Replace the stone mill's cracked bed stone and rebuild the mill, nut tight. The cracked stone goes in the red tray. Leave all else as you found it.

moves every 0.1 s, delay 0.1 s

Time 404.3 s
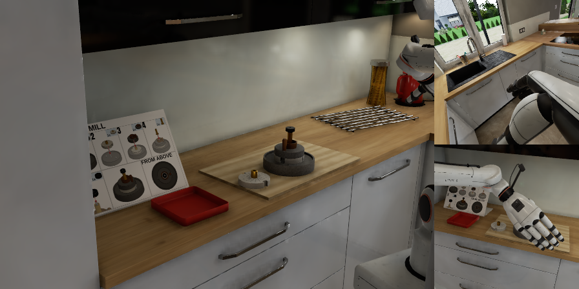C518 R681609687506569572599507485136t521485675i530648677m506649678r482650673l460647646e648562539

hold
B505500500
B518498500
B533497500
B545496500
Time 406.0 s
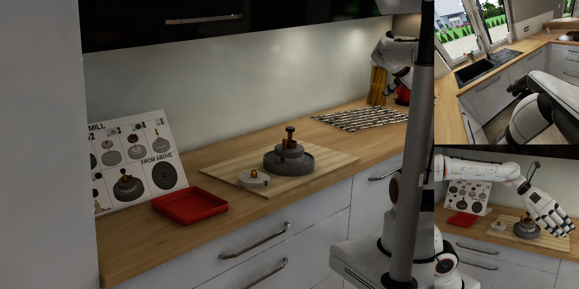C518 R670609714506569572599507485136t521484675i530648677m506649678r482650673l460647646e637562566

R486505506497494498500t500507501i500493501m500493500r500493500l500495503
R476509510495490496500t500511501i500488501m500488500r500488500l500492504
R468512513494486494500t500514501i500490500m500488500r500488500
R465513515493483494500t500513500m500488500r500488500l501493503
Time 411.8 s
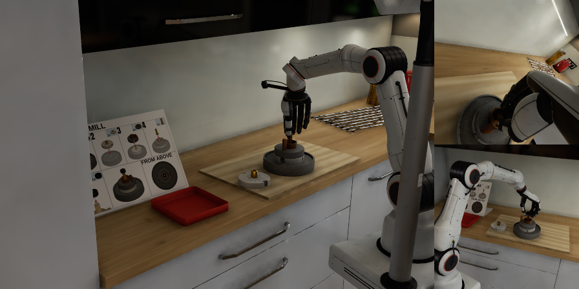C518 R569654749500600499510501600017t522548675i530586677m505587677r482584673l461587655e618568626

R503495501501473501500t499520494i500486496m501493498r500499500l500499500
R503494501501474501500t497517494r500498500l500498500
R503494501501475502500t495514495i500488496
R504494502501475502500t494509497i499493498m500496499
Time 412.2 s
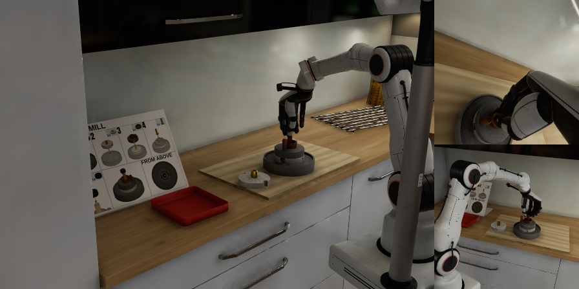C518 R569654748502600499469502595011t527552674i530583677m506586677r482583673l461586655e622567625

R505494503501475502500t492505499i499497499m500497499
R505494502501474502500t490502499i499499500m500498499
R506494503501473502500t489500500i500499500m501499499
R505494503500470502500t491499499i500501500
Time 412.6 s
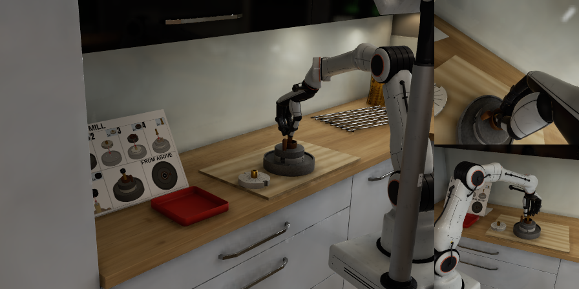C518 R569654747501600499439502580011t528551675i530582677m505586677r482582673l461585655e624569629

R504494503500472502500t494499500m501500500
R503494503500484502500t495500500i500501500
Rt498504499i500499500
Rt498507498i500497499
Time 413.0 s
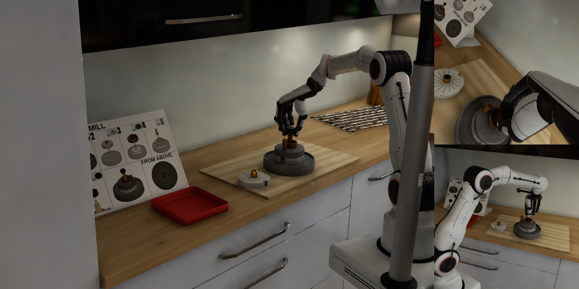C518 R570654748500600500413500548021t522544676i530586678m506586678r482582673l461585655e625573637

Rt498506498
Rt499505499i500497499m500498499r500499500l500499500
Rt500501500i500499500m500499500r500499500l500499500
Rt500499500i500501500m500501500r500501500l500501500
Rt500498500i500502500m500502500r500503500l500503500
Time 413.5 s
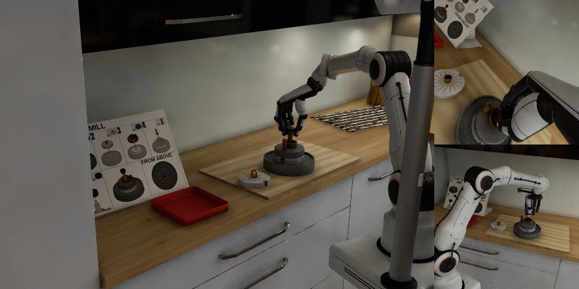C518 R570654748500600499412500548021t522544676i530586678m506587678r482581673l460584655e625573638

R501496500t499498500i500503500m500503500r500504500l500504500
Rt499498500i500503500m500503500r500504500l500504500
Rt499494500i499508500m500508500r500509500l500509500
Rt499489500i499513500m500513499r500512500l500513500
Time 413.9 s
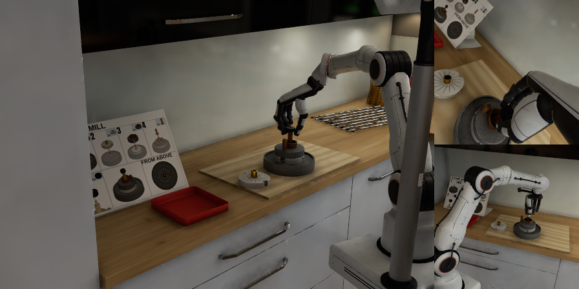C518 R570653749500600500412500548029t522540677i531591678m506591678r482586673l460589655e625573638

Ri499510500m499510500r500513500l500513500
Rt500497500i500504500m499504500
hold
hold
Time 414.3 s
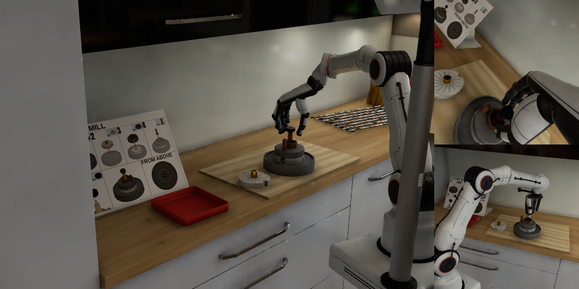C518 R570653749500600500412500548048t521532677i530601678m505601678r482600673l460603655e625573638

Ri500499500m500499500
R501496499
R501493498
R501491498
R501493498
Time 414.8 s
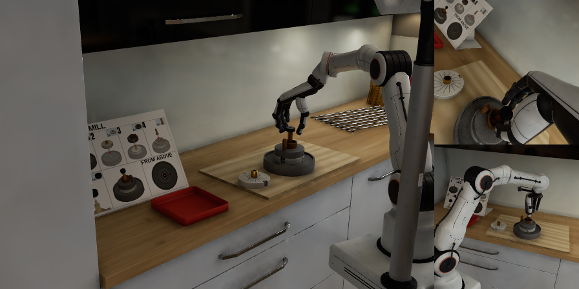C518 R570651748500600500412500548046t521533677i530600678m505600678r482600673l460603655e625573637

hold
hold
Rt500501500i500499500m500499500r500499500l501498500
Rt500507500i500493500m500493500r500493500l501493500
Rt500512500i500488500m500488500r500488500l500488500
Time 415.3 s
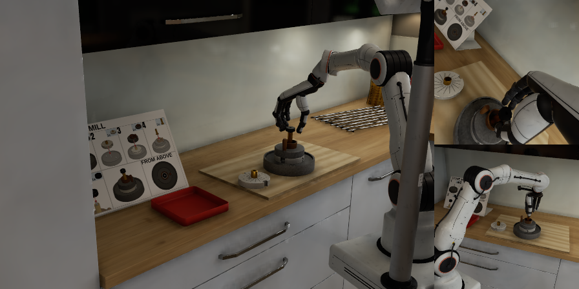C518 R571650748500600500412500548045t521533677i530599678m505600678r482600673l461602655e626573637

Rt500511500i500489500m500489500l500490500
Rt501506499i500497499m500499499r500495500l500496500
R501499499t502517494i499492496m501497497
R501499499500499499500t503531488i499485494m501493496
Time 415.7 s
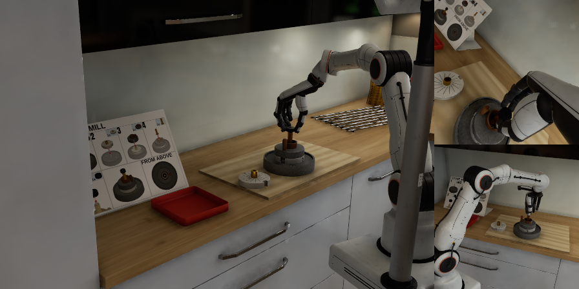C518 R570650748500600500412500548029t521542677i530592678m505593678r482589673l461592655e626573637

R501498499500489500500t503528490
R501498500501476500500t502524492m500491497r500499500l500498500
R501497501500468500500t501528491i499482495m500489497r500498500
R501497500499465500500t499532488i499479494m501489496
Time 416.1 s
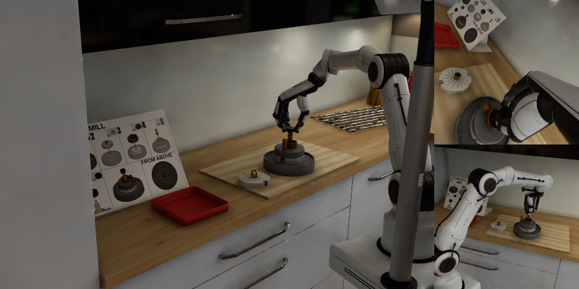C518 R571650748501600501403500526025t526545675i530592677m505591677r482588673l461591655e625576641

R501498500499467501500t496534486i499478493
R501498499499470501500t493533487
R500498499499475500500t492531487
R500498499499486500500t492530488
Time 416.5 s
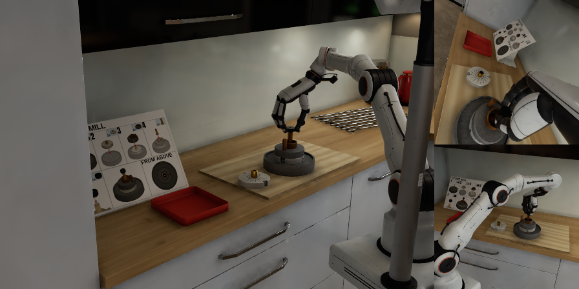C518 R572650749500600501401500484024t529547675i529593678m505591677r482587673l461590655e623590657

R499498499t493529488i500479493m501490496
R499498499499499499500t494529489i499481494
Rt496528489i499482494
Ri498484495
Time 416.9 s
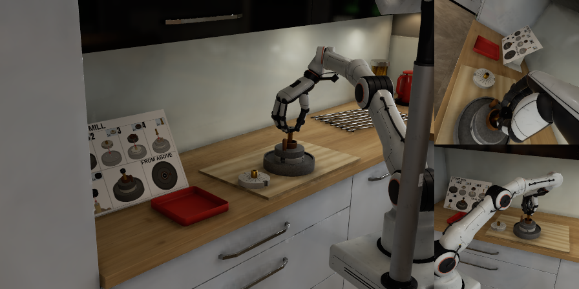C518 R572650748500600500404500472024t522545675i531590677m505593678r482587673l461590655e622596662

Rt498519494i499489497m501493498
Rt500505499i500497500m500498500
Rt500499500i500501500m500501500r500501500l500501500
Rt500499500i500501500m500501500r500502500l500502500
Rt500499499i500502499m500502499r500503500l500503500
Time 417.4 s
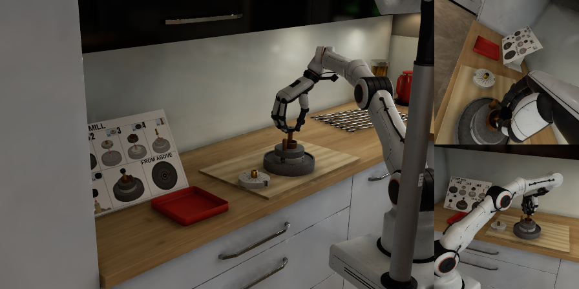C518 R571650748500600500404500472028t523543676i531591678m506593678r482587673l461591655e622597662

Rt499499500i500502500m500503500r500503500l500503500
Rt499493500i500507500m500507500r500509500l500509500
Rt499490500i499509500m500505500r500511500l500511500
Rt499491501i499506500
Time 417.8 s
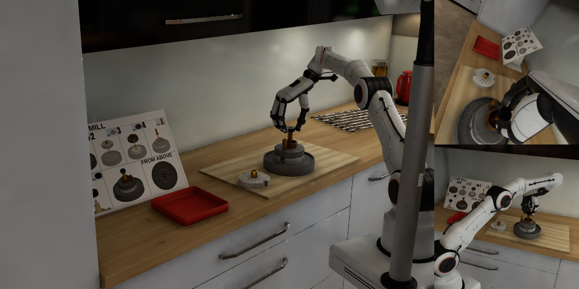C518 R571650749500600500404500472038t522538676i531596678m506599678r482594673l461598655e622597662

Rt499497501i499502500
R497499501500501500500
R485499509500503500500t500501500
R474500514500504500500
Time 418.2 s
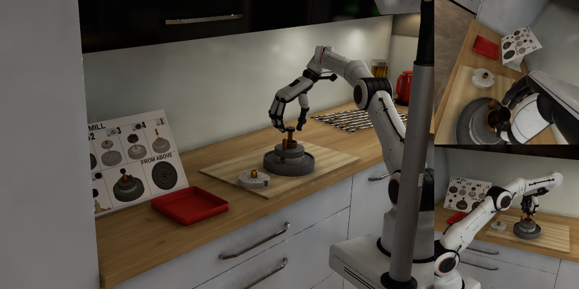C518 R570650749500600500404500473046t521533677i530600678m506600678r482601673l461604655e622597663

R471501508500505500500
R473500497501506501500
R477497486501506501500t502506499
R484497479501505501500t505507499
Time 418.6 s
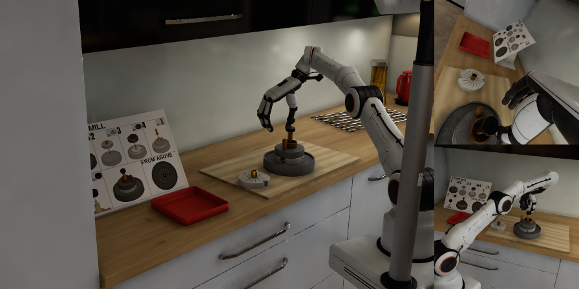C518 R560650753501600499402500480050t517528677i530600678m506600678r482601673l461604655e617605666

R498498477501506501500t507505500
R515498478501507500500
R526498487501507500500t504497501
R528500499500506501500t501494501
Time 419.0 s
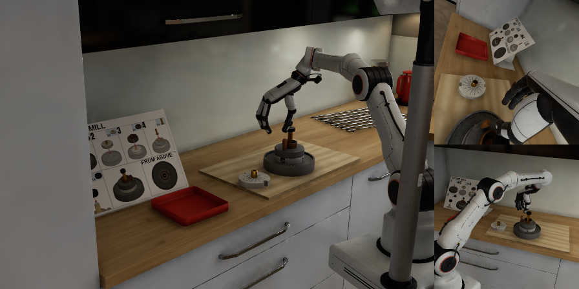C518 R559649743501600500401501489040t524539676i530600678m506600678r482601673l461604655e618588654

R524501512500506501500t499493501
R518501521500506500500t496492501
R506500525500505499500t492493501
R494500525500505500500t489497500
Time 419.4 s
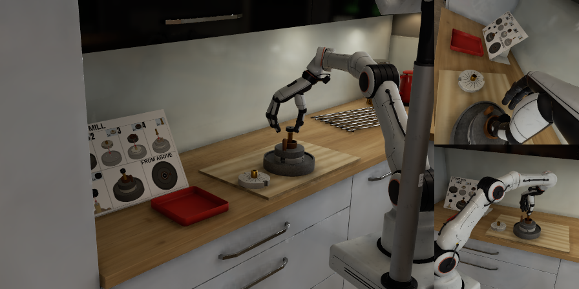C518 R567650748500600500400500499049t529530677i530600678m506600678r482601673l461604655e622585652

R483500517500505500500t491503499
R477499507501506500500t495506499
R476498495502506500500t499507499
R478498484501506500500t502507500
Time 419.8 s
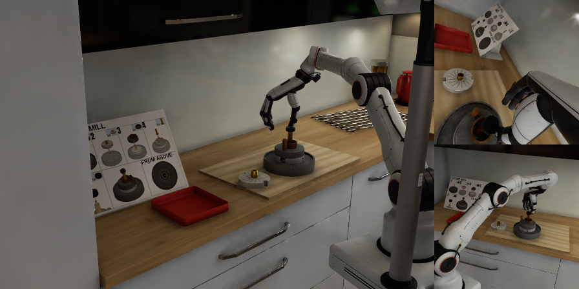C518 R561650755500600499400500506051t516527677i530600678m506600678r482601673l461604655e619593659

R491498477501506501500t506507500
R506499475501506501500t510503501
R521499482501507500500t509497501
R527500492500507500500t507493501
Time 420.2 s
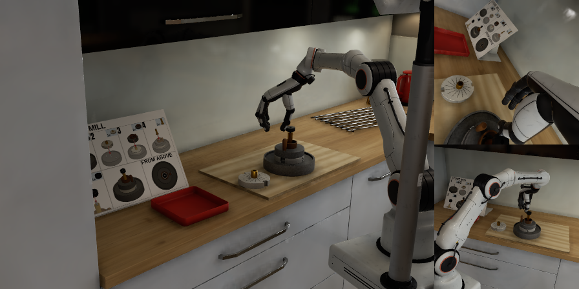C518 R557649747500600500401500515037t520541675i530600678m506600678r482601673l461604655e619583649

R527501505500506500500t502490501
R523501516500506500500t498489501
R513501523500506500500t494491501
R503500526500505500500t490496501
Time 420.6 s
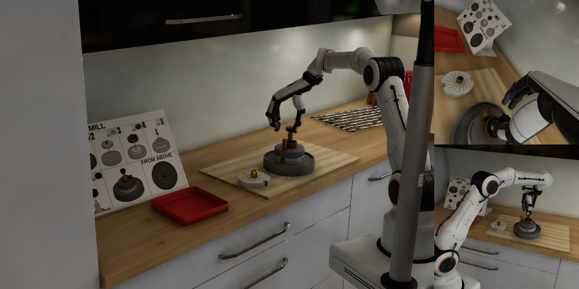C518 R566649748500600500403500524046t531533676i530600678m506600678r482601673l461604655e623579645

R490500521500505500500t490503500
R480499514501506500500t493507499
R475499501501506500500t497509499
R475498490501506500500t501510499
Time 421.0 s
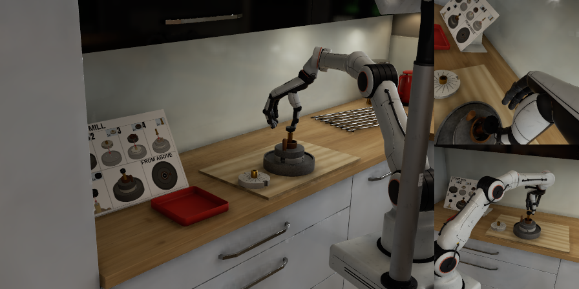C518 R562650758500600499406500533053t516525677i530600678m506600678r482601673l461604655e621585652

R486498480501506500500t506509500
R500499474501506500500t510505500
R515500477501506500500t510498501
R523501485500506500500t507492502
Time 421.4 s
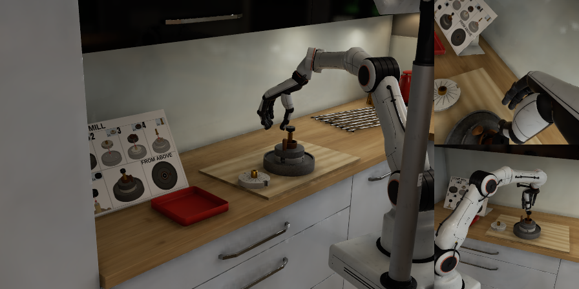C518 R557649751500600500408501540036t517542675i530600678m506600678r482601673l461604655e620579644

R527501498500506500500t503489502
R526500509500506500500t498489502
R519500519500506500500t494490501
R509500526500506500500t490495500
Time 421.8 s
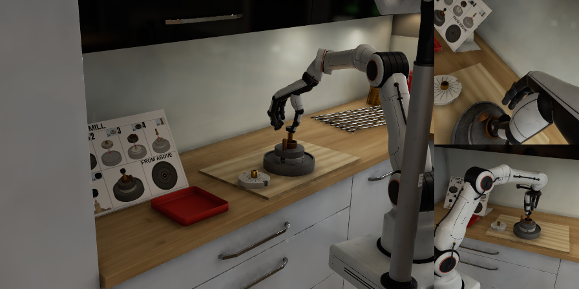C518 R566649749500600500412500548045t531534677i530600678m506600678r482601673l461604655e624574638

R497501524500506500500t490502499
R485500519501505500500t493507499
R477499508501505500500t497509499
R474498497501506500500t501511499
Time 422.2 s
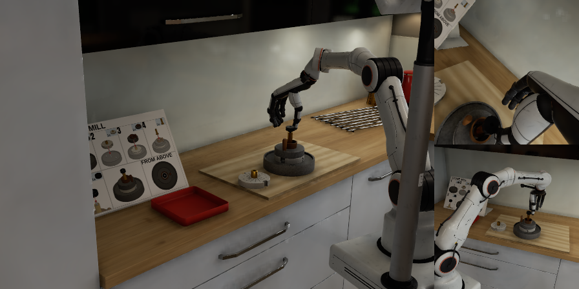C518 R564649760500600499417501556054t516525677i530600678m506600678r482601673l461604655e622579646

R481498484501506500500t505510499
R494499474501507500500t510506500
R508500474501507500500t510499501
R519501479501506500500t508492502
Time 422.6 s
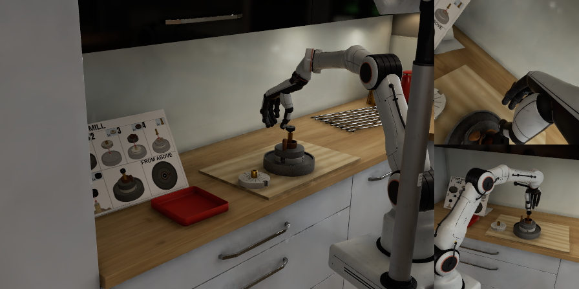C518 R558649755500600499422500563036t517543674i530600678m506600678r482601673l461604655e620576640

R525501491500506500500t503489502
R528501502500506500500t498488502
R521501505t495490502
R511499504500501499500t491494501
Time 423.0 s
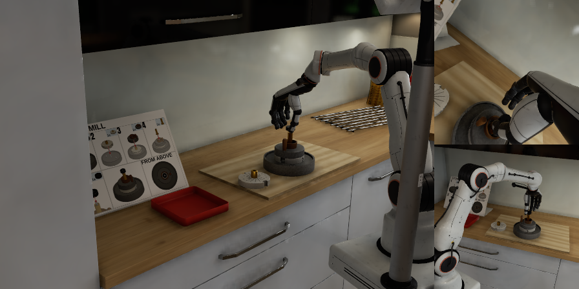C518 R567649750500600500429500570047t529532677i530600678m506600678r482601673l461604655e623571633

R503499501t492499500
Rt495501500
R501499499500500500500
R504499508500502500500t498503499
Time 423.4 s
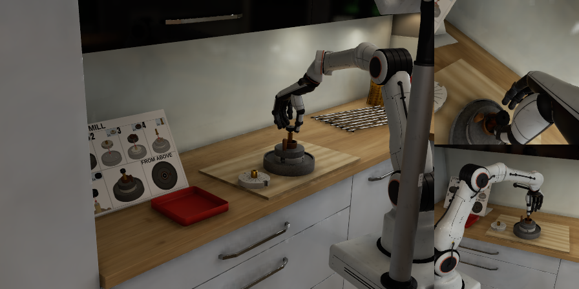C518 R569649751500600500429500571051t520528677i530600678m506600678r482601673l461604655e624571633

R506499518500504500500t499504499
R500499523500505500500t500506499
R490499521501506500500t501507499
R480499513501506500500t503507499
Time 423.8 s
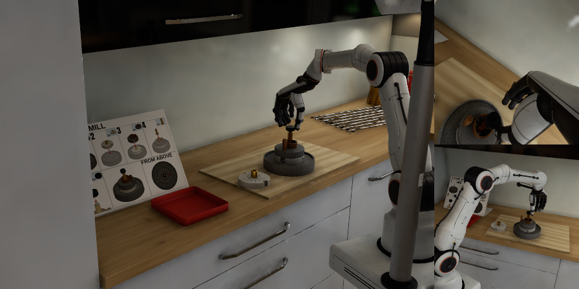C518 R570649758500600499433501574050t518528677i530600678m506600678r482601673l461604655e623574638

R475499503501506500500
R479499490501506500500t505504500
R488499477501506500500t506501501
R501499472501506501500t506496501
